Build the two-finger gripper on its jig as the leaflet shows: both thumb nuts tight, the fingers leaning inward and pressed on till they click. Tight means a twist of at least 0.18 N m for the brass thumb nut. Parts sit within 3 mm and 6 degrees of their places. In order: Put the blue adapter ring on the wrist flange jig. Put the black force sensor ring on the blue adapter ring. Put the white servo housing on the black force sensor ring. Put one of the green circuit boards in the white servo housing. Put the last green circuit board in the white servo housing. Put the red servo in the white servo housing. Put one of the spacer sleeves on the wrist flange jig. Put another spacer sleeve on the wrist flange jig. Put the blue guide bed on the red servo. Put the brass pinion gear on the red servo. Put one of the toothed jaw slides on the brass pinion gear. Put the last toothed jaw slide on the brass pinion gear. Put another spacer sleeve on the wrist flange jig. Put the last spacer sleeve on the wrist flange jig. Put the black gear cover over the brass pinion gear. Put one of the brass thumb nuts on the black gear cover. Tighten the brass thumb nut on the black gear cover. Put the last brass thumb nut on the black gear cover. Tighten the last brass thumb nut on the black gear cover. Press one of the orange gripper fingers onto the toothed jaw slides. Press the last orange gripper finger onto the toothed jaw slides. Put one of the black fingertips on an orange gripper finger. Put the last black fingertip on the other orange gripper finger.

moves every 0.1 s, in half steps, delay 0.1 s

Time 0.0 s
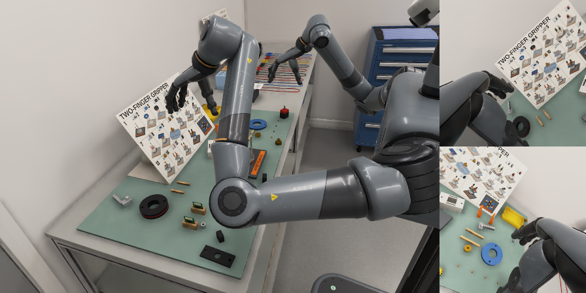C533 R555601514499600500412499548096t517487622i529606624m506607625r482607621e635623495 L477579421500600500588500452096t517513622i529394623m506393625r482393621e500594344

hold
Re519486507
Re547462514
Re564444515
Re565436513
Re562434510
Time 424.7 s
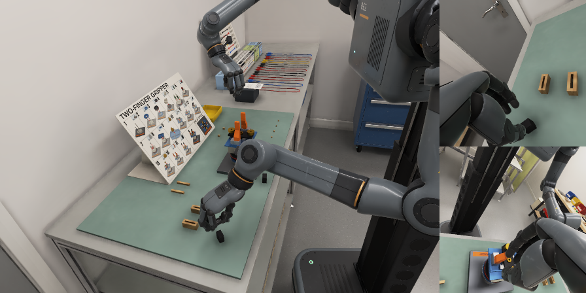C533 R504596486501600499552498415014t517531623i525562624m506562624r487540566e558512534 L486642376497600500592503539028t517476624i526431625m506431624r487460567e588598338

R503504535499564502500
R503504535499564502500
R503504535500564500500
R500506536502566501500
R501506534502566501500
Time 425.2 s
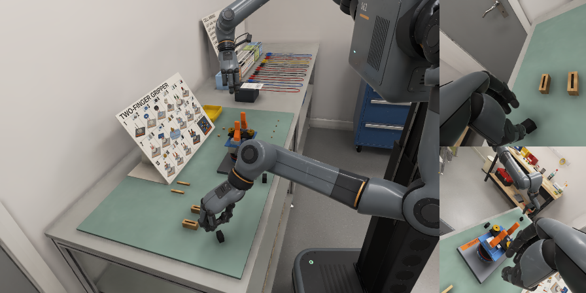C533 R504598496501600498492498400014t517531623i525562624m506562624r487540566e575509542 L486642376497600500592503539028t517476624i526431625m506431624r487460567e588598338

R501504534502566501500
R502504532502564501500
R500504531500560500500
R499504529500554500500
R501504525500540500500
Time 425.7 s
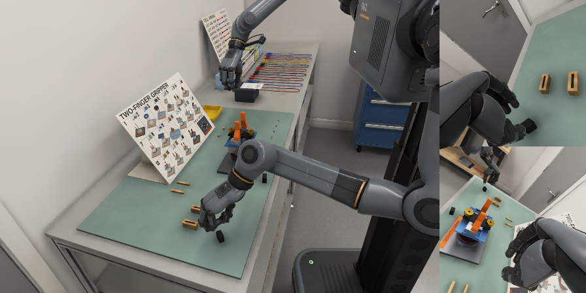C533 R504599505500600499437499422014t517531623i525562624m506562624r487540566e591508546 L486642376497600500592503539028t517476624i526431625m506431624r487460567e588598338

R501502521500528500500
R501502512502514501500
R500502504
hold
hold
L499518497500498500500
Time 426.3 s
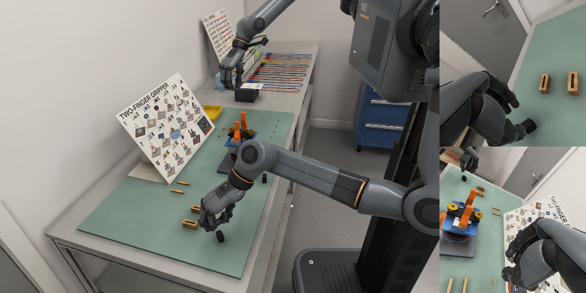C533 R504600509500600499424499435014t517531623i525562624m506562624r487540566e596508546 L486642376497600500592503539028t517476624i526431625m506431624r487460567e588598338

L500534496
L501542498
L500542500500498500500
L502538501e496500503
L502530501500500500500
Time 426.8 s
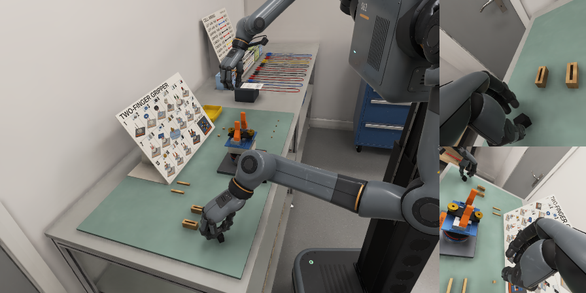C533 R504600509500600499424499435014t517531623i525562624m506562624r487540566e596508546 L486650375497600500592503540028t517476624i526431625m506431624r487460567e589599340

L501516498
L500506500
hold
hold
L500498500t500497500i500503500m500503500
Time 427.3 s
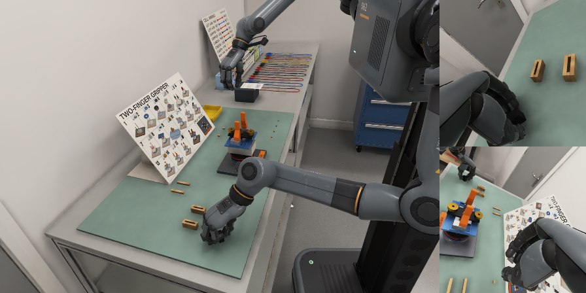C533 R504600509500600499424499435014t517531623i525562624m506562624r487540566e596508546 L486655375497600500592503540028t517476624i526431625m506431624r487460567e588599340

Lt500494500i500505500m500505500
Li499505500m500505500
Lt500495500i499505500m500505500
Lt500496500i499506500m500505500
Lt500496500i499506500m500505500
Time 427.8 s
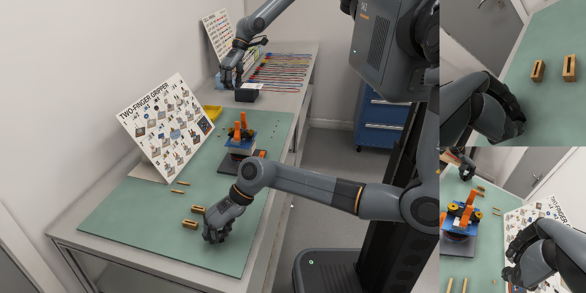C533 R504600509500600499424499435014t517531623i525562624m506562624r487540566e596508546 L486655375497600500592503540015t517469624i525437625m506438625r487460567e588599340

Lt500498500i499506500m500505500
Lt500496499i500503499m500502499
Lt501488496i500505497m500504497r500500497
Lt502480493i499508496m500507496
L500498500t502480493i499510496m500508496r500500497
